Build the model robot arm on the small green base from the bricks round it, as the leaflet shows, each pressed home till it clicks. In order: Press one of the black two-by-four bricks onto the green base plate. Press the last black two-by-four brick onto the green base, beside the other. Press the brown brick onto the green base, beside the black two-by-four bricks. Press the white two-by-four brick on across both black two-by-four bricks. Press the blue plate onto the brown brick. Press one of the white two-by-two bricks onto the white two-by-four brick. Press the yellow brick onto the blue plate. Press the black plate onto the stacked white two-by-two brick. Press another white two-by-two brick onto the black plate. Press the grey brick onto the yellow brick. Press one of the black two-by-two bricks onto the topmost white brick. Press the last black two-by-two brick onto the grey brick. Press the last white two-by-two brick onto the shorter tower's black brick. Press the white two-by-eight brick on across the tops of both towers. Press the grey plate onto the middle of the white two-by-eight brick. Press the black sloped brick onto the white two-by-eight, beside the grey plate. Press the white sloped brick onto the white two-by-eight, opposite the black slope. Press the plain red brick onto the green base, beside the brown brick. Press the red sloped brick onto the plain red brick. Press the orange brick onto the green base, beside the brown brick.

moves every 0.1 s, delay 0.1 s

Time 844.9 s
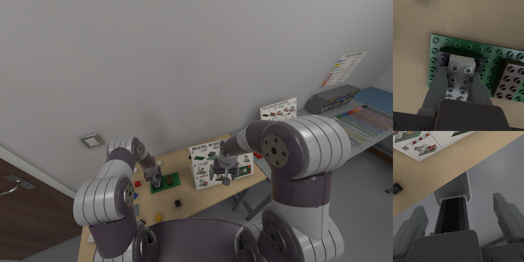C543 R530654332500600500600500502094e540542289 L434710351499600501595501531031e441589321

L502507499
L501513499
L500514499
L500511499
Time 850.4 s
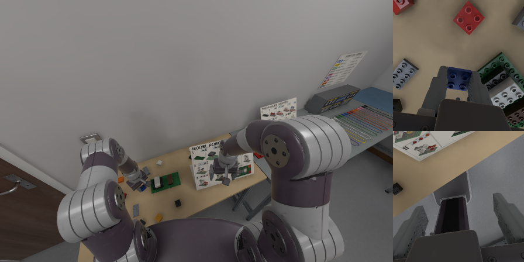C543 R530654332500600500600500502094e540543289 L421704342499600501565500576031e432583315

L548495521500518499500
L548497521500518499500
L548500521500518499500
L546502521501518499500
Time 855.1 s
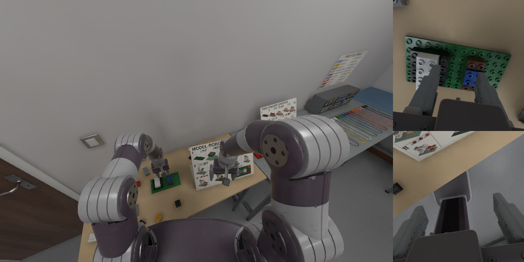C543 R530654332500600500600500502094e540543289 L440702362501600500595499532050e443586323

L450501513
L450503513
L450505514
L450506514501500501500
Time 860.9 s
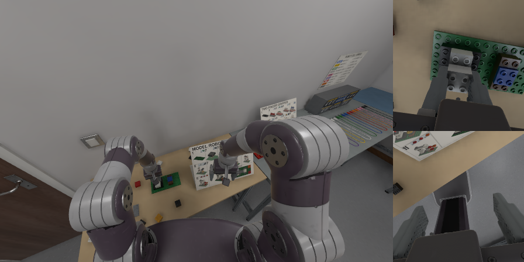C543 R530655332500600500600500502094e540543290 L435705352500600501595500531030e441586319

L499501497
L500500498
L501500499
L501505499
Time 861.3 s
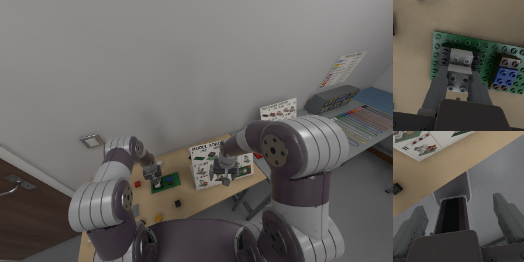C543 R530655332500600500600500502094e540543289 L435705351500600501595500531030e441585319

L501510499
L500510499
hold
L500505499
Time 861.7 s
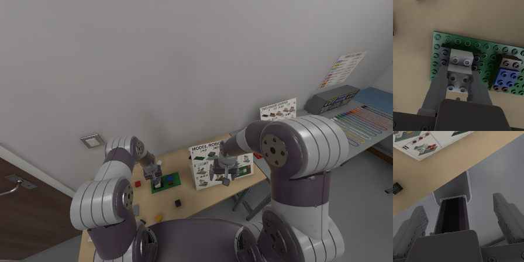C543 R530655332500600500600500502094e540543290 L434706352499600501595500531030e441587321

L500502499
L500501499
hold
hold
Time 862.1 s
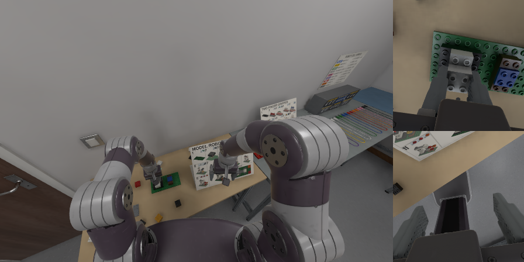C543 R530655332500600500600500502094e540543289 L435706352500600501595500531030e441586319

L500501499500500500519
hold
hold
hold
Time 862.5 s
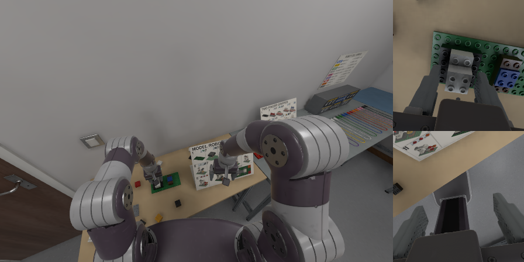C543 R530655332500600500600500502094e541543289 L435706351500600501595500531049e441586319

L501497498
L501490498
L501482498
L501474494
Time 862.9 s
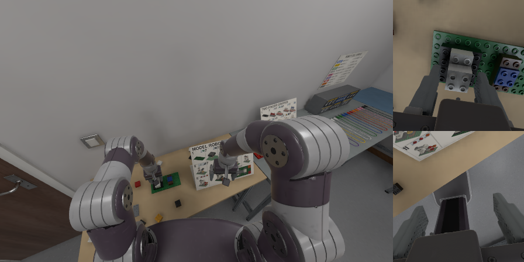C543 R530655331500600500600500502094e540543289 L435704351499600501595500531049e442583318

L502470487
L505473474
L507478462
L509484455
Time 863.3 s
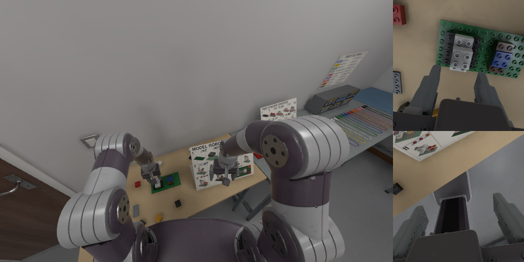C543 R530655331500600500600500502094e540543289 L436693344499600501595500531049e444572308

L509490453
L508495457
L507497462
L505499471
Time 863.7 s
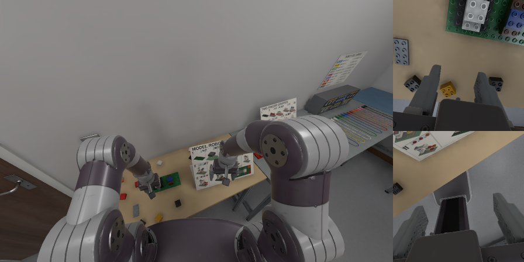C543 R530654332500600500600500502094e540543290 L440689326499600501595500531049e445566299

L503499481
L502500490e500498500
Le499500503
hold
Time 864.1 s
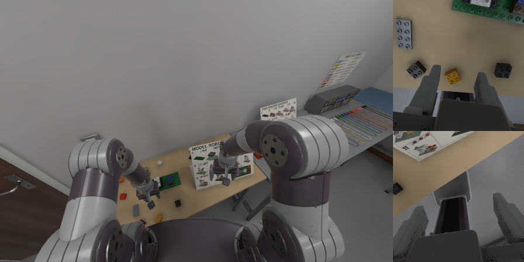C543 R530655332500600500600500502094e540543290 L441689320500600501595500531049e446565298

hold
B500499499
B504493496
B510482489
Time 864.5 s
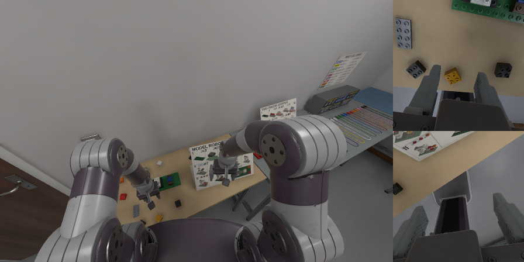C543 R530655332500600500600500502094e541543290 L441689320500600501595500531049e447565298

B517468482
B522457475
B525449471
L503499501 B527445468
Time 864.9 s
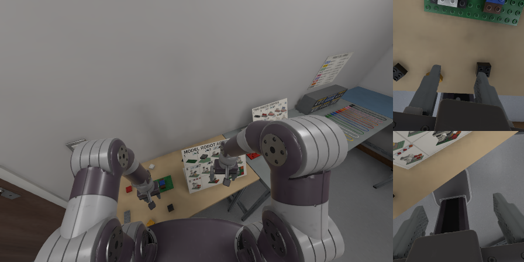C543 R531655332500600500600500502094e545543291 L442689320500600501595500531049e451565300

B527446468
B525451471
B521459476
B515470483
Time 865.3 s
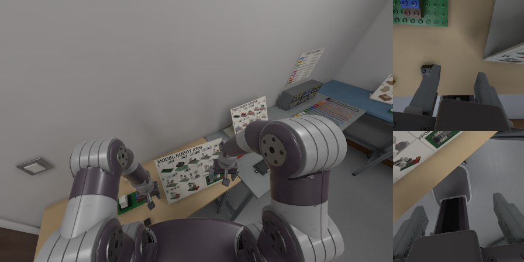C543 R529655331499600500600501502094e541543290 L440689319499600500595500531049e447565298

B508483490
hold
hold
hold
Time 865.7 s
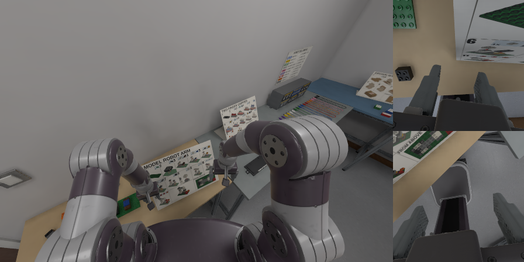C543 R529655331499600500600501502094e539543289 L440689319499600501595500531049e444565297

hold
hold
hold
hold
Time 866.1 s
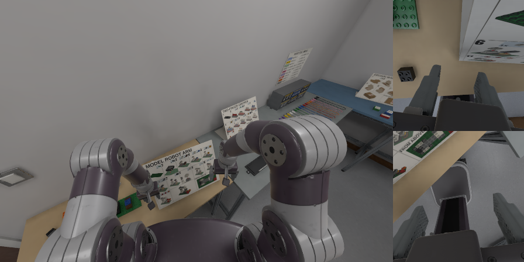C543 R530655332500600500600500502094e541543290 L441689320500600501595500531049e446565298

hold
hold
L490500501500497500500
L480501502500494500500
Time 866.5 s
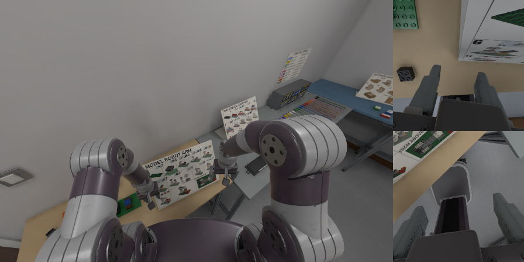C543 R530655332500600500600500502094e540543290 L441689320500600501595500532049e445565298

L468503497500490500500
L460504488500487500500
L455506479500486500500
L455507472500486501500
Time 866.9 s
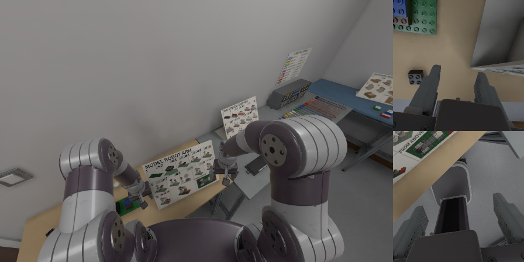C543 R530655332500600500600500502094e540543290 L426691317501600501589499546049e434567296

L457509468500485501500
L458510465500485501500
L461510463500485502500
L464512460499485502500
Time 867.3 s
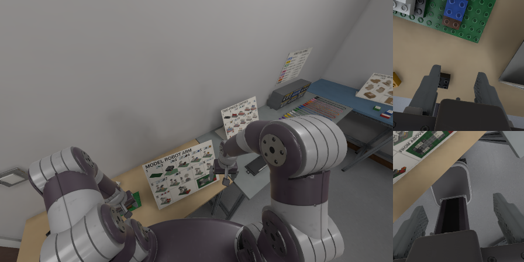C543 R530655332500600500600500502094e540543290 L408695304501600502577498563049e421571289

L467514458499486501500
L471516455499486501500
L478518452499485501500
L487520451499485501500
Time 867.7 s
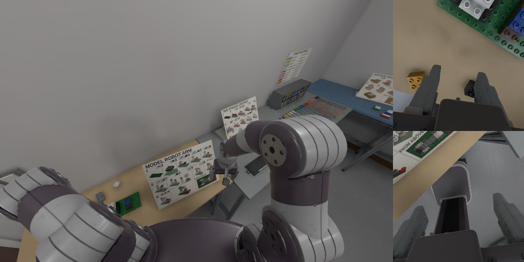C543 R530655332500600500600500502094e541543290 L396701287501600502563498578049e411577278

L498521455499485501500
L508520461499486501500
L513516472499489501500
L513511482499492501500
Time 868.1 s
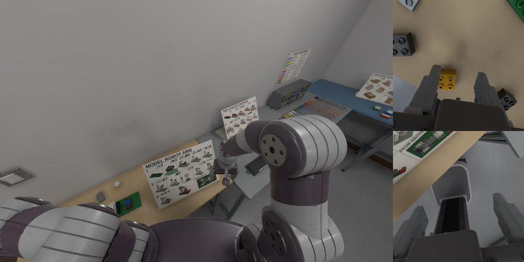C543 R530655332500600500600500502094e541543290 L395710270500600502545498589049e411585267

L509506491499495501500
hold
hold
hold
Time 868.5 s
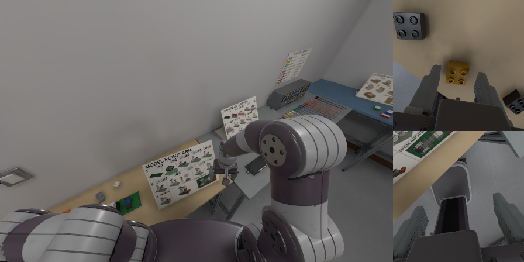C543 R530655332500600500600500502094e540543290 L398712267499600502540499592049e412586265

hold
hold
hold
hold
L502504499
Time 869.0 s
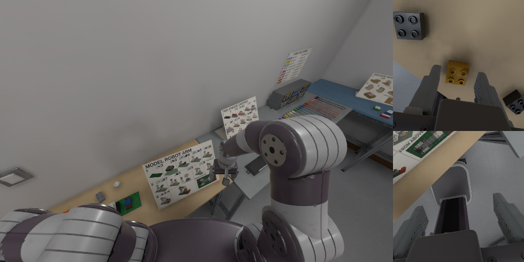C543 R530655332500600500600500502094e540543290 L398712267499600501540499592049e411586265

L504509498
L503511498
L501510499
L501506500
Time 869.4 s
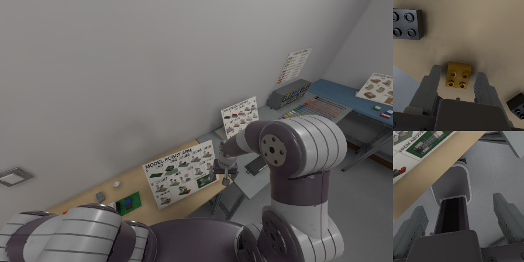C543 R530655332500600500600500502094e540543290 L398717266499600501540499592049e412590265

L501503500
hold
hold
L501499500500501500473
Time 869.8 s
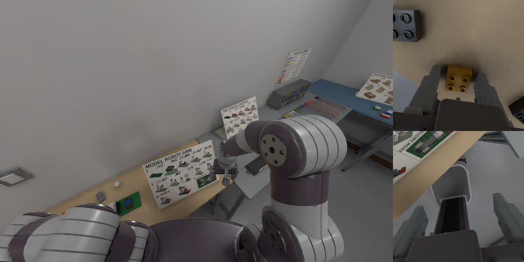C543 R530655332500600500600500502094e541543290 L398718266499600501540499592049e412591265

hold
hold
hold
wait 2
L500490500
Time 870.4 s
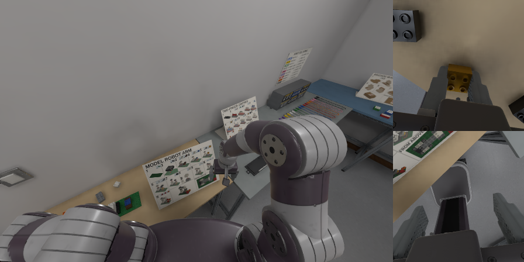C543 R530655332500600500600500502094e541543290 L399718266500600501541499591031e412591265

L500480503
L501474514500503500500
L501473527500506500500
L500476538500510499500
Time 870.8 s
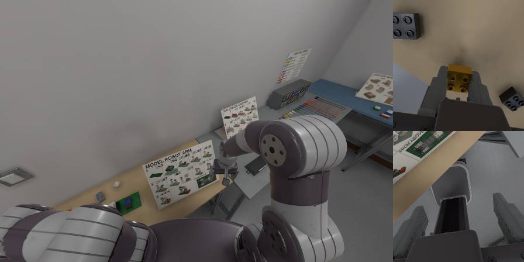C543 R530655332500600500600500502094e540543290 L398708272499600501544500590031e411582270

Re500500499 L499481546500514499500e492481537
Re500500498 L499486550500515499500e495487540
Re500502499 L499490551501515500500e499491540
Re500502499 L498492551501515500500e501495539
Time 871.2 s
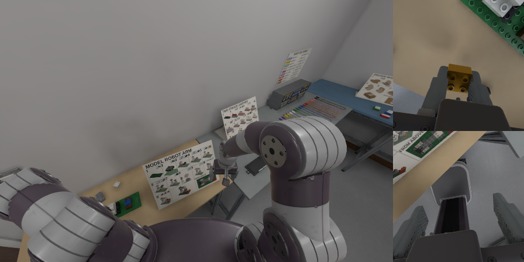C543 R530656332500600500600500502094e541544290 L398703291499600500562500579031e407576287

L498494552501516500500
L499497552501516499500
L498500550501515500500
L498503543501515500500
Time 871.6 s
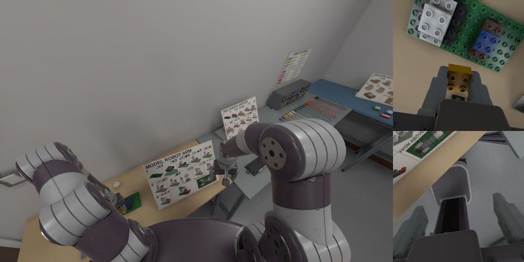C543 R530656332500600500600500502094e541544289 L397702312500600501578500563031e406575305

L498506533501515500500
L499508520501512500500
L500509508500509501500
L500507501500505501500
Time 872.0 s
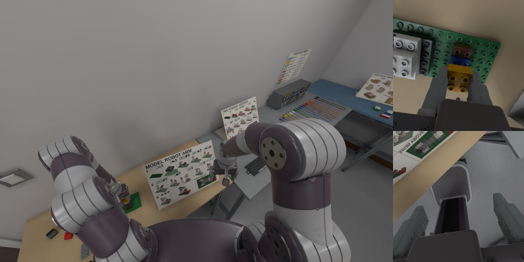C543 R530656332500600500600500502094e541544289 L396706322500600501587500548031e407580311

L501505500
hold
hold
hold
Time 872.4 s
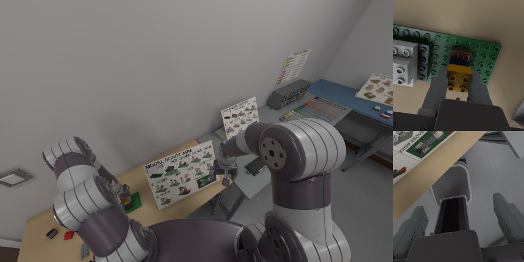C543 R530656332500600500600500502094e541544289 L397708322499600501588500547031e407581312

hold
hold
hold
L501499498
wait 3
L501502499
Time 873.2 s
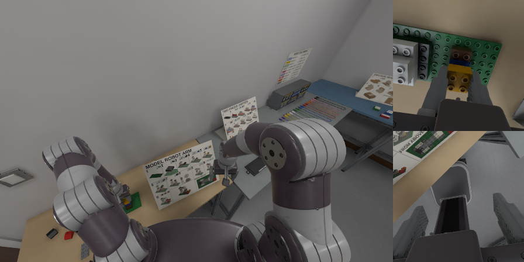C543 R530656332500600500600500502094e541544289 L397708322499600501588500547031e407581312

L501504499500500499500
L501505500
L501504500
L501502499
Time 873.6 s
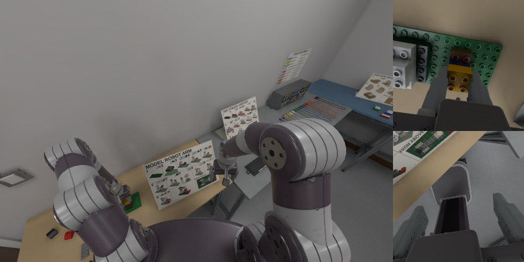C543 R530656332500600500600500502094e541544289 L397710322500600501588499547031e406583312

L500501498
hold
L500501497
L501499498
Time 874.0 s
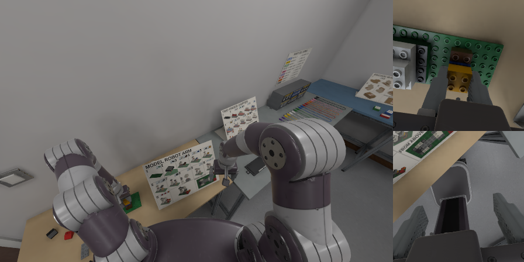C543 R530656332500600500600500502094e541544289 L396710322500600501588499547031e406583311

L502499500
L502504500
L501509499
L501509499
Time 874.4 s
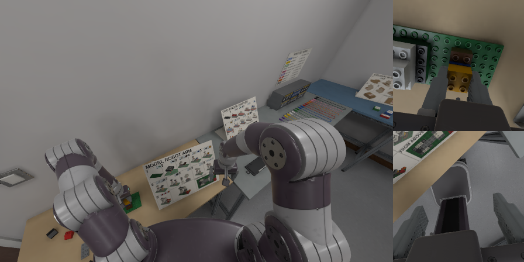C543 R530656332500600500600500502094e540544290 L396711322500600501588499547031e406584312

hold
L500503499
L501500499
hold
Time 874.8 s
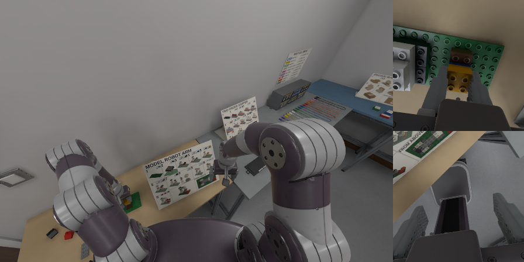C543 R530656332500600500600500502094e541544289 L396711322500600501588499547031e406584312

hold
hold
L500500499500500500519
hold
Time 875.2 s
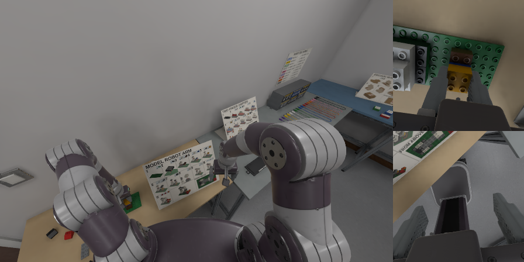C543 R530656332500600500600500502094e541544289 L397711322500600501588499547042e406584312

hold
L501499499
L501497499
L501488499
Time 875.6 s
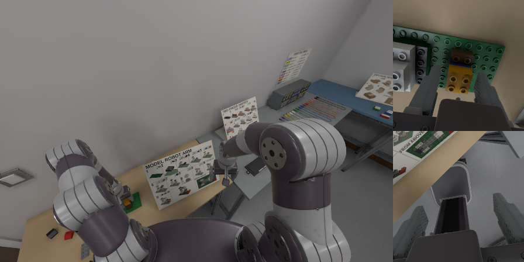C543 R530656332500600500600500502094e541544289 L397711322500600501588499547050e406584312

L501478499
L502470499500503500500
L503467501500506500500
L507474509500510500500
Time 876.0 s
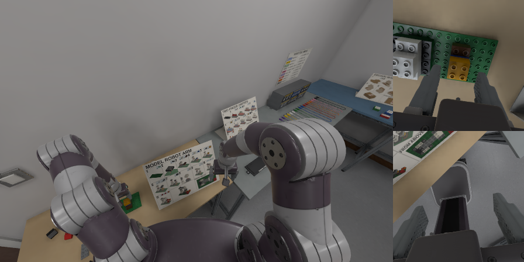C543 R530656332500600500600500502094e541544289 L397700322500600501590500544050e410574308

L511484520500513500500
L517495533500514500500
L522503541500514500500
L524508545500514500500
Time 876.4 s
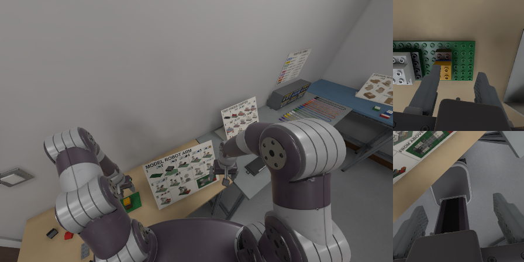C543 R530656332500600500600500502094e541544289 L403697335500600501597500525050e417573315

L524511546500515500500
L524514545501515500500
L524516544501514500500
L524518544501514500500
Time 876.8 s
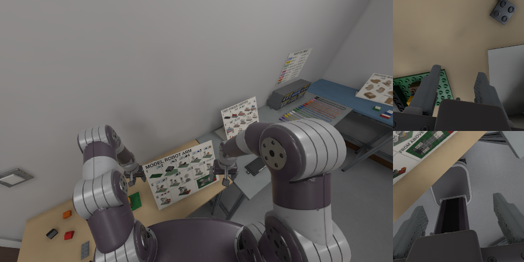C543 R530656331500600500600500502094e541544289 L412702354499600500600501505050e425581326

L523520543501514500500
L521522539501515499500
L517521533501514499500
L512518522502511500500
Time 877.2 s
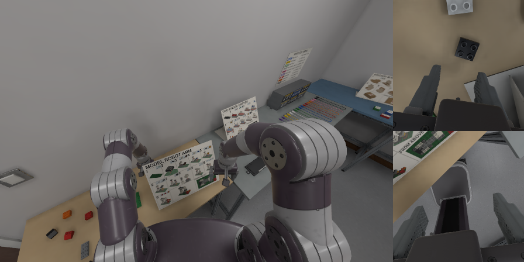C543 R530656331500600500600500502094e541544289 L420711370500600500599500484050e432594334

L507514512502508500500
L503507505501505500500
hold
hold
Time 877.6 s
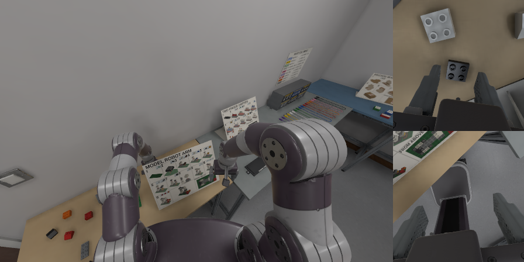C543 R530656331500600500600500502094e541544289 L422715374499600500597501476050e433599336

hold
L499504500
L499509500
L499511500501499500500
L500510500
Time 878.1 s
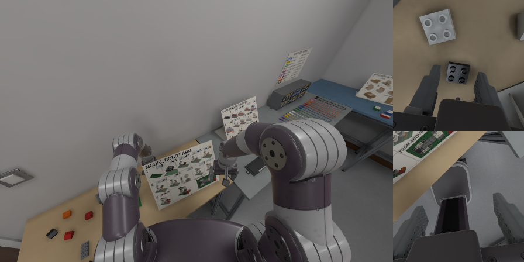C543 R530656331500600500600500502094e541544289 L422718374500600501597501476050e432602337

L500506499
L500502499500500500500
hold
hold
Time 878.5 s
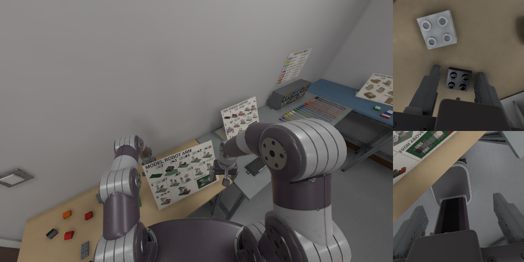C543 R530656331500600500600500502094e541544289 L422720374500600501597500477050e432604337

hold
L501500499500500500473
hold
hold
hold
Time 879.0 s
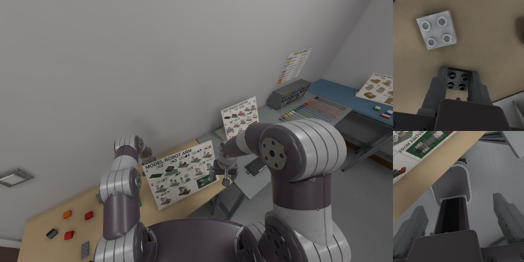C543 R530656331500600500600500502094e541544289 L422720374500600501597500477031e432604337

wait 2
L500489497
L498478494
L490468485500497500500
L482466474500494500500
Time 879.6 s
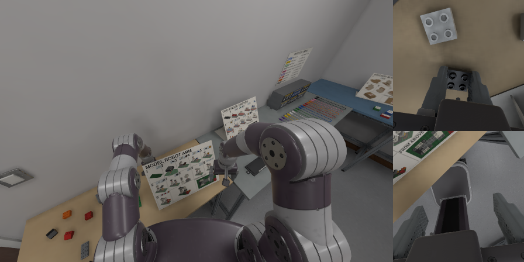C543 R530656331500600500600500502094e541544288 L421715372500600501597501477031e431596334

L475469464500490500500
L472476458499488500500
L470481455499486500500
L469484454499486500500
